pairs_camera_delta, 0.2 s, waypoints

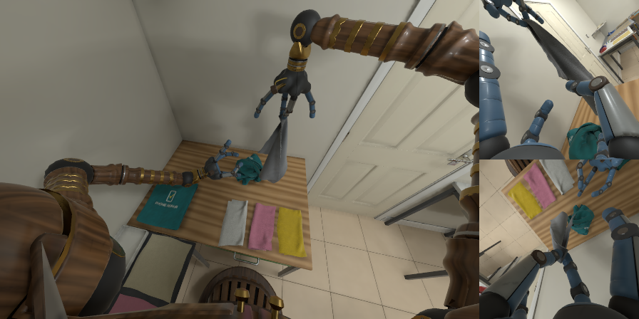R 187 -186 667, 0 66 76, 1 -76 66, 0, tips 0 -4 178, 115 0 177, 4 14 184, -116 0 177. L -10 2 849, 93 -36 9, 33 71 -62, 44, tips 0 32 179, 146 0 158, 0 -32 179, -146 0 158. Base. Head 11 49. Camera 1773, 0 -65 -76

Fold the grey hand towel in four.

R: position x=+0 y=+0 z=+0 thumb thumb_x=+0 thumb_y=+12 thumb_z=-7 index index_x=+1 index_y=+0 index_z=+0 middle middle_x=-4 middle_y=-29 middle_z=-17 ring ring_x=+0 ring_y=+0 ring_z=+0 | L: position x=+0 y=+0 z=+0 thumb thumb_x=+0 thumb_y=+1 thumb_z=+0 index index_x=+0 index_y=+0 index_z=+0 middle middle_x=+0 middle_y=+0 middle_z=+0 ring ring_x=+0 ring_y=+0 ring_z=+0
